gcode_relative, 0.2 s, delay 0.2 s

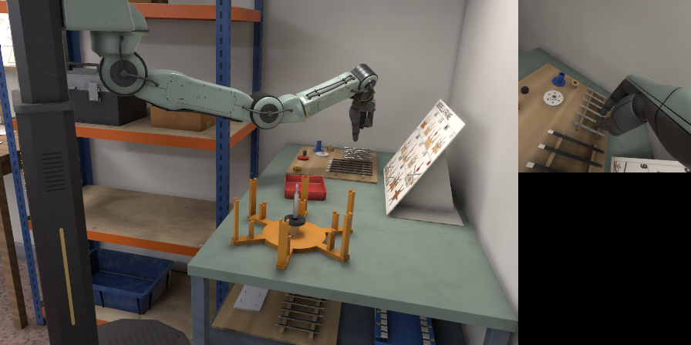R 885 -28 111, 6 6 -100, 76 64 9, 0, tips 20 43 149, 21 69 150, 8 53 90, -13 48 79. Base. Camera -175 -1171 470, 47 82 -32, 87 -49 3

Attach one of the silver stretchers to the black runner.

G91 G1 X0.1 Y0.0 Z-17.6
